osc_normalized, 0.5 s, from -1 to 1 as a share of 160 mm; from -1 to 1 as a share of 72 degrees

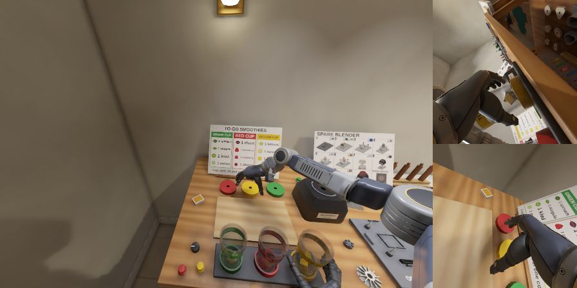R 618 -101 99, -1 0 -100, 46 89 0, 96, tips 15 -12 123, 24 106 124, 6 107 125, -10 40 66, -21 39 59. L 358 -258 66, 98 1 -18, -1 100 0, 88, tips 15 5 125, 21 -98 125, 4 -98 125, -13 -99 122, -27 -97 106. Base. Camera 124 7 614, 86 8 -50, 9 -100 0

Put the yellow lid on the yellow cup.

[0.439, -0.129, -0.210, -0.002, -0.002, -0.161, -1.00, 0.000, 0.000, 0.000, 0.000, 0.000, 0.000, 0.000, 0.000, 0.000, 0.000, 0.000, 0.000, 0.000, 0.000, 0.000, 0.000, 0.000, 0.000, 0.000, 0.000, 0.000, -0.83, 0.000, 0.000, 0.000, 0.000, 0.000, 0.000, 0.000, 0.000, 0.000, 0.000, 0.000, 0.000, 0.000, 0.000, 0.000, 0.000, 0.000, 0.000]
